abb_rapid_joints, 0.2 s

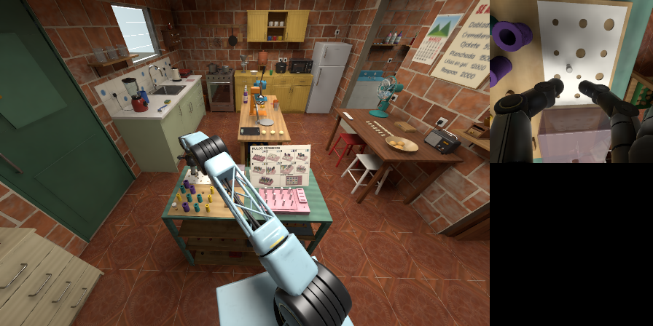R joints -23 66 -9 52 5 57 36, 939 284 953, 10 -4 -99, 94 -32 11, 21, tips 0 -24 176, 30 125 157, 0 21 178, -30 125 157. Torso joints 605. Base. Head -15 41. Camera 22 181 1765, 73 -20 -65, -27 -96 0
MoveAbsJ [-22.8,66.3,-8.8,52.1,5.0,57.1,35.9], vmax, fine, tool0;
g_MoveTo 21.2;
Set_thumb [0.0,-23.6,176.0];
Set_index [30.3,124.9,156.7];
Set_middle [0.0,21.0,177.9];
Set_ring [-30.3,124.9,156.7];
Set_torso [605.0];
Set_base [0.0,0.0,0.0];
Set_head [-15.4,40.6];

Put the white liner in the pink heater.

MoveAbsJ [-22.9,68.5,-8.7,50.6,4.9,56.4,35.9], vmax, fine, tool0;
g_MoveTo 21.3;
Set_thumb [0.0,-23.8,175.5];
Set_index [30.3,124.3,156.4];
Set_middle [0.0,21.3,178.0];
Set_ring [-30.3,124.3,156.4];
